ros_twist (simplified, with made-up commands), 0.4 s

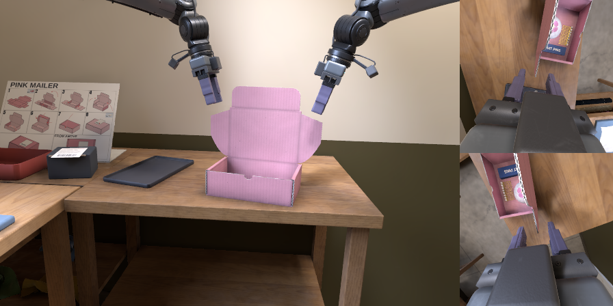R 338 -105 1031, 0 31 -95, 100 -4 -2, 47. L 350 196 1040, -2 -31 -95, -100 3 1, 45. Base. Camera -635 -127 1130, 94 26 -24, 27 -96 2

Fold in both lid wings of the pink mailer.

right_twist: {linear: {x: 0.001, y: 0.004, z: -0.010}, angular: {x: 0.00, y: 0.00, z: 0.00}}
right_gripper: {position: 0.047}
left_twist: {linear: {x: 0.003, y: -0.009, z: -0.027}, angular: {x: -0.01, y: 0.00, z: -0.02}}
left_gripper: {position: 0.045}
cmd_vel: {linear: {x: 0.000, y: 0.000}, angular: {z: 0.000}}
